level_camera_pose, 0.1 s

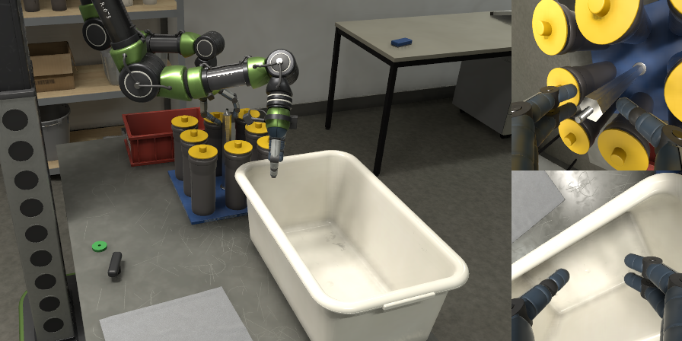R 74 705 1249, -1 100 0, 9 0 100, 61, tips 0 -39 145, 12 39 147, -12 38 146. L -64 765 1643, 50 86 4, -86 50 -7, 43, tips 0 31 145, 12 -30 146, -12 -30 146. Base. Camera 1038, 2 50 86, 100 -4 0
R519676562499600500509500600061t500500500i500500500m500500500 L484691661550586504414550493043t500500500i500500500m500500500 B500500500

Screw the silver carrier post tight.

L484691660535587535438550439044t500500499
